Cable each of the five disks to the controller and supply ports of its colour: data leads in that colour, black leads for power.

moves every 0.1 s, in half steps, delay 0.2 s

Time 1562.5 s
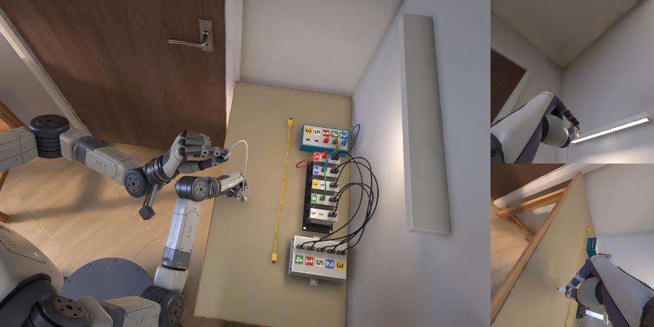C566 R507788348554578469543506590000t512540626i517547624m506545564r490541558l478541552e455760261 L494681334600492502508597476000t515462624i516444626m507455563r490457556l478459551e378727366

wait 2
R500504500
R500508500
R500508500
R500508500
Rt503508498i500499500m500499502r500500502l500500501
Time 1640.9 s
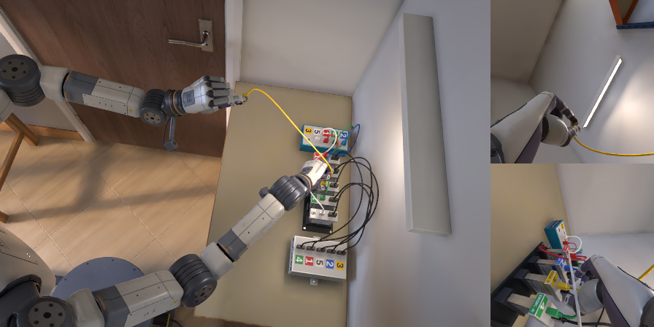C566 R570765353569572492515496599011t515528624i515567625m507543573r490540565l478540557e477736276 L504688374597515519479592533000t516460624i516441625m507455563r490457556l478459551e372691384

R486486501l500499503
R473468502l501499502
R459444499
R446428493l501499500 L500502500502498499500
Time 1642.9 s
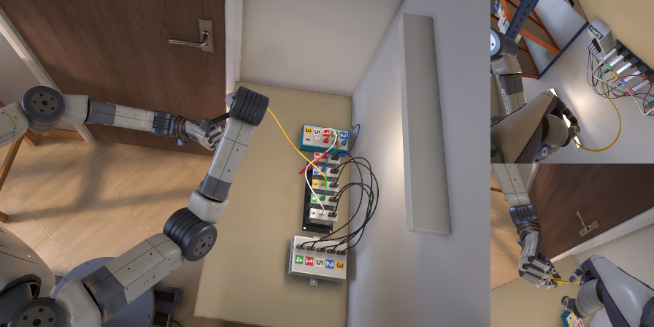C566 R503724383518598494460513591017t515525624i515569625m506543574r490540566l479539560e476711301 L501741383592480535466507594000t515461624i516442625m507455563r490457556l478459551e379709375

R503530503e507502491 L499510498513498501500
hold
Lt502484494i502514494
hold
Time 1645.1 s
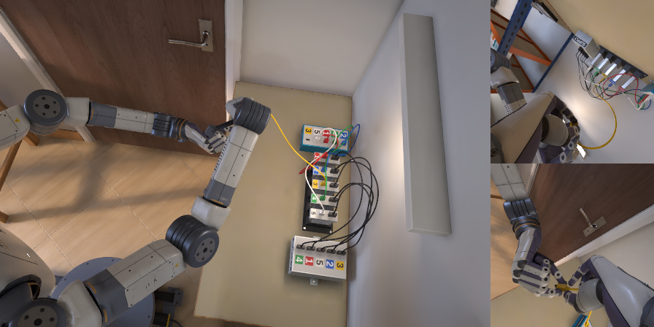C566 R504738384513599498463507592002t515535624i516561625m506543574r490540566l479539559e477717296 L500744383591477533465496594000t515460624i516442624m507455563r490457556l478459551e379710374

Rt499504500i500496500
Rt500504500i501496500
Rt500499500i501496500
Ri500496500
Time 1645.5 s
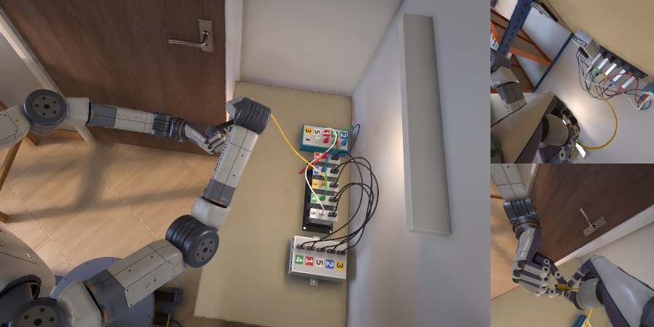C566 R504738384513599498463507592000t515539625i516557625m506543575r490540566l478539560e478717296 L500744383591477533465496594000t516460624i516442624m507455563r490457556l478459551e379710374

Rt500505499i500497499m500500499
Rt501510497i501494497m500500497r500500498l501500498
Ri501495498r500500497
Rm500500497r500500497l501500497
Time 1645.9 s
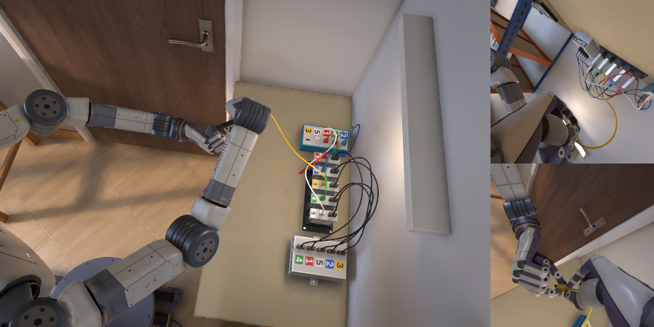C566 R504738384514599498463507592000t515540624i516555625m506543573r490540566l479539559e477717296 L500744383591477533465496594000t516460624i516442624m507455563r490457556l478459551e379710374

Rm500500497r500500497
Rt500506498m500500497r500500497l500500498
Rm500500497r500500497l500500498
Rt500507498i501495498m500500497r500500497l500500498
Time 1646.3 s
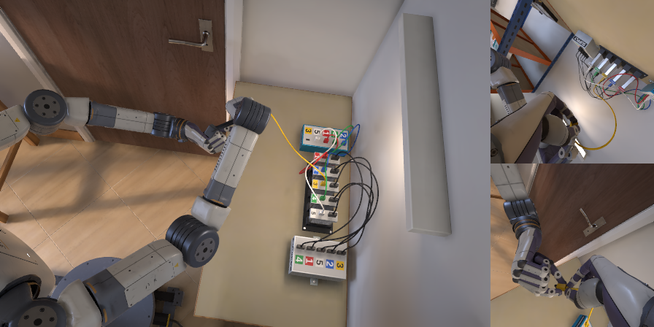C566 R504738384514599498463507592000t515541624i516554625m506543570r490540562l479539556e478717296 L500744383591477533465496594000t516460624i516442624m507455563r490457556l478459551e379710374

Rm500500497r500501498l500501498
Rm500500497r500501498
Rt501508498i501494498l500501498
Rm500501498r500501498
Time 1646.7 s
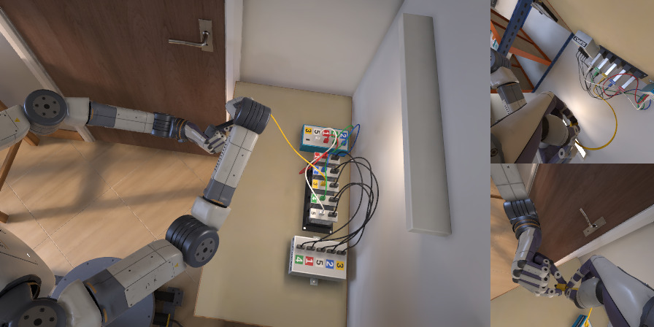C566 R504738384514599498463507592000t515541624i517554625m507544566r490541559l479540554e478717296 L500744383591477533465496594000t516460624i516442624m507455563r490457556l478459551e379710374

Rt501508497i501493497m500501498l500501498 Lt502488496i502511497
Rt501508497i501492497 Lt501496499i501504499
Rr499501499l500501499 Lt500501500i500499500
Rt501509497 Lt500503500i500497500
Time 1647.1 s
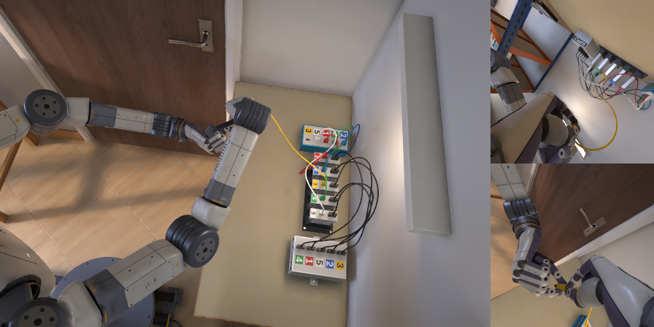C566 R504738384514599498463507592000t515542624i516555625m507545564r490541557l478541552e478717296 L500744383591477533465496594000t516461624i516441625m507455563r490457556l478459551e379710374

Ri502491497r499501499 Lt500505500i500495500
Rr500501499
Lt499506500i499499500m500500502r500501502l500501501
Ri501491497m500501499 Lt499505500m500501506r500502503l500501503
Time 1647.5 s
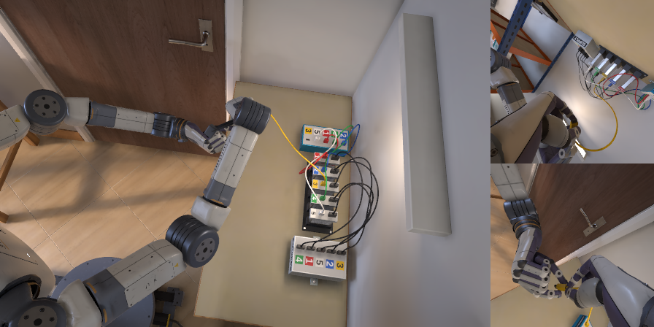C566 R504738384513599497463507592000t516542624i517554625m507545563r490542556l478542551e477717296 L500744383591477533465496594004t516465624i516436625m507455563r490457556l478459551e379710374

Li499500500r500502507
Lt500502500r500501504l501501505
Lm499500502
Lt500501500m499500502r500500502l500500503
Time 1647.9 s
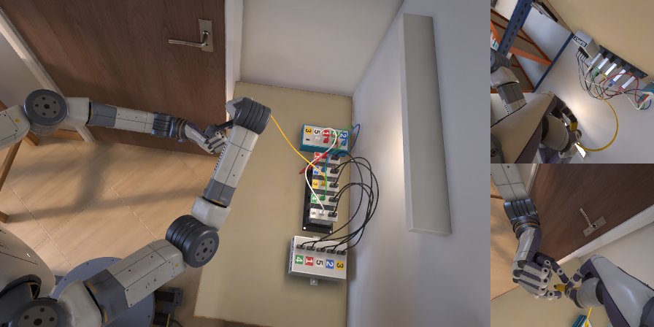C566 R504738384513599498463507592000t515541624i517554625m507546563r490543556l478542551e477717296 L500744383591477533465496594009t515470624i515436625m507457569r490459562l478460555e379710374

Ll500500502
Lm500500502r500500502
Lm500500502r500500502l501500501
Lm500500502l501500501
Lm500500502
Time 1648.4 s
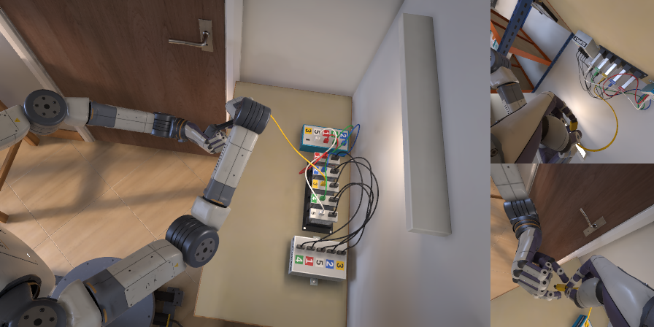C566 R504738384513599498463507592000t515541624i517554625m507546563r490543556l478542551e477717296 L500744383591477533465496594009t515471624i515435625m506457571r490459564l479460558e379710374

Lm500500502r500501501
R508496503501502497500 L496500500
R521486511502504493500 L490502495
R537492522502512489500 L483504494m500499501
R548512531505520479500 L473506491
R559536535506526472500t500510496 L468508489
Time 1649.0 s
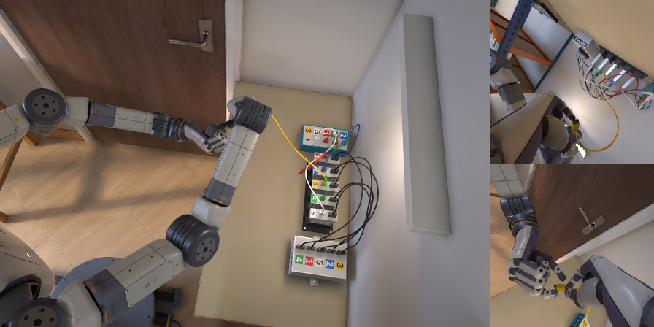C566 R507736386516599498465508593000t515541624i517554625m507546562r490543556l478542551e478714298 L499744382591477533465496594009t515471624i515435625m506457573r490460566l479460559e377709376

R563554536508530467500t501512496i502489496 L463508489
R564564533510532466500t501513495i502488495 L463510487
R567570528513532467500t501513495 L462510485
R573566521516530468500 L464510484
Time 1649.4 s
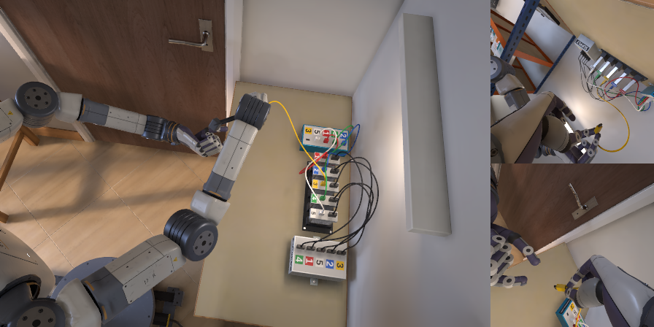C566 R519744392534594497484509598000t516542624i517554625m507546562r490543556l478542551e476715299 L492746380591477533465496594010t515471624i515436625m506456574r490460566l479460559e370709381

R580564512519528471500 L463508487
R580560501522526474500 L465508488
R577552494522522479500 L468508489
R565538490519516484500 L474506489
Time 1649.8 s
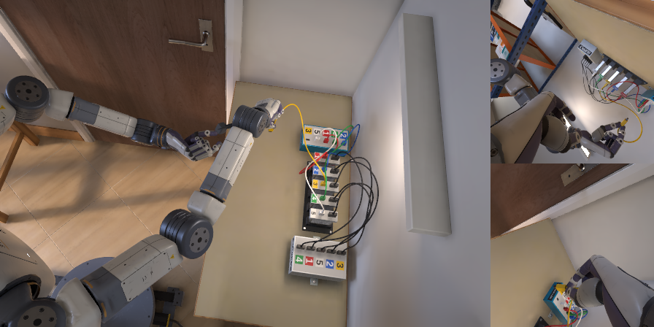C566 R535756396552586497506500600000t515543624i517553625m507546563r490543556l478542551e473718300 L485748378591477533465496594010t515471624i515436625m506456574r490460566l479460559e363710385

R550524489515510490500 L482506492
R531516490510506494500 L490504495
R515508494505502496500t501508497i501493497
Rt500504499i500496499
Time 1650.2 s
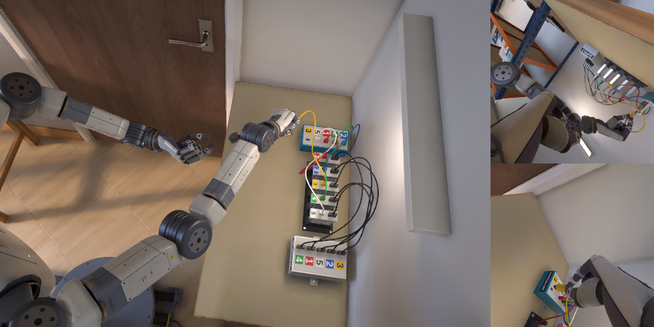C566 R547763394559580502515487598000t515543624i517553625m507546562r490543556l478542551e473719300 L480749376591477533465496594010t515471624i515436625m506456574r490460566l479460559e359710386

Rm500499501r500500501l501500501
Rm500499502
hold
Rt501505498r500500501
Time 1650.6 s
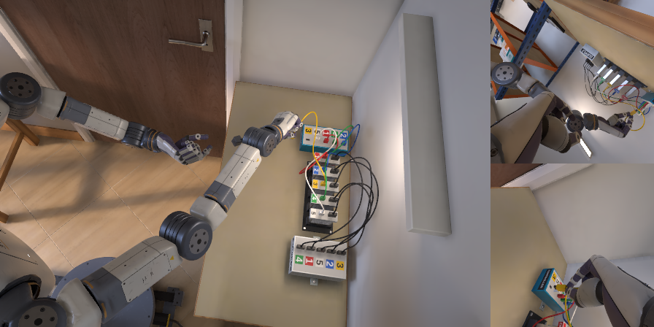C566 R548764394561580502515485598000t515543624i516553625m507545563r490543557l479542552e473719300 L480749376591477533465496594010t515471624i515436625m506456574r490460566l479460559e359710386

Rm500500501l500499501
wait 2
R502500495 B501499502
R505500490500502500500 B501498504
R506500483500504500500 L500500500 B502497506
R508500476500504500500 B503496509
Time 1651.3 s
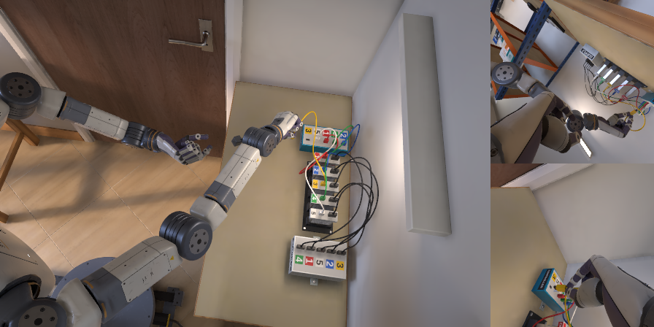C566 R548763394561579502515485598000t515542624i517553625m507545565r490543558l478541553e474720299 L480749376591477534465496593010t515471624i515436625m506456574r490460566l479460559e359710386

R510500470500504500500 B503494512
R511502463500506500500 B503493514
R514498458500508500500 B504493516
R514500454500508500500 B504492518
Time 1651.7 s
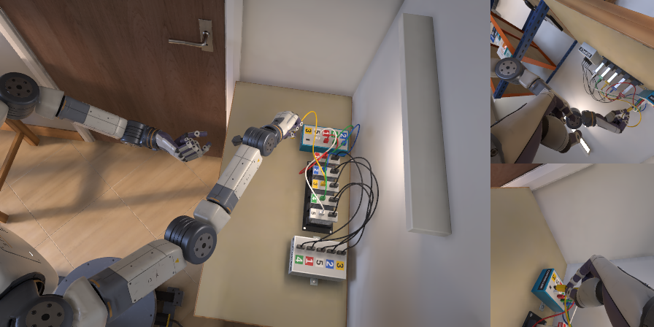C566 R548764394561580502515485598000t515542624i517553625m507545565r490543558l478541553e478724297 L478749379590477536462496592010t515471624i515436625m506456574r490460566l479460559e357710386

R516500453500508500500 B504490519
R518500446500508500500 B505490521
R519500443500510500500 B505489522
R517502444498510501500 B505489523
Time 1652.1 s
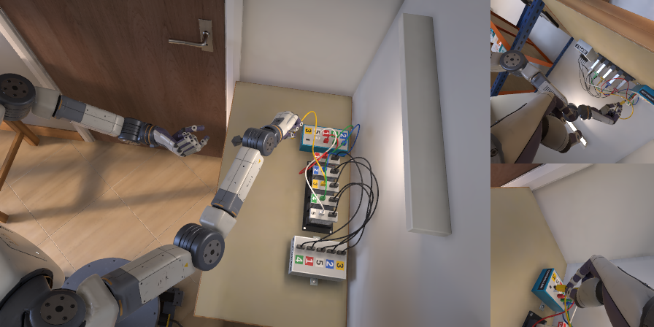C566 R548763394561579502515485598000t515542624i517553625m507545565r490543558l478541553e483730294 L476749385588477541457496590010t515471624i515436625m506456574r490460566l479460559e355710385

R518500441500510500500 B505488523
R519500443500510500500 B504488523
R518500441500510500500 B505488523
R519500445500510500500 B504489523
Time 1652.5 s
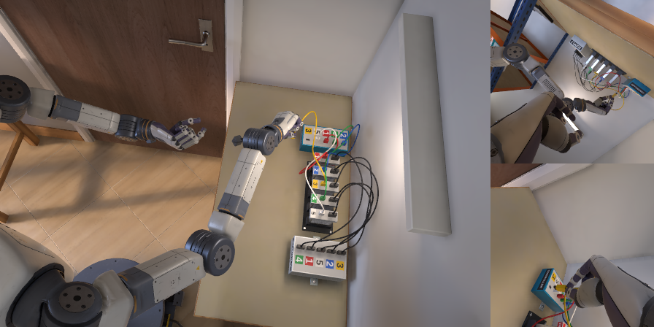C566 R548763393561579502515485598000t515542624i517553625m507545565r490543558l478541553e489735291 L473749392585477547451496587010t515471624i515436625m506456574r490460566l479460559e352710383

R518502448500510500500 B503489522
R517500450498510501500 B504489521
R516498453500510500500 B503489520
R516500459500508500500 B502490518
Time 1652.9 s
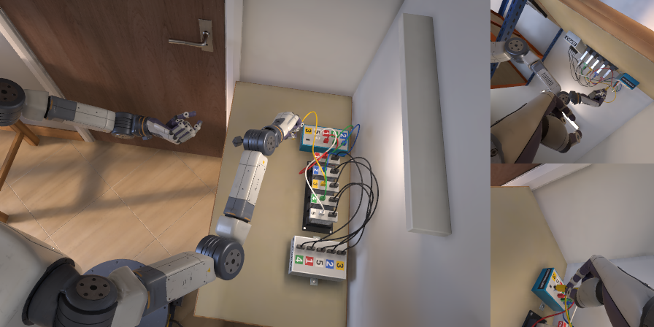C566 R548764393561580502516485598000t515542624i517553625m507545565r490543558l478541553e495738290 L469749397582477553445496583010t515471624i515436625m506456574r490460566l479460559e349710381

R513502461500506500500 B503492516
R511498468500506500500 B502493514
R510500475500506500500 B501494512
R507500478 B501495509
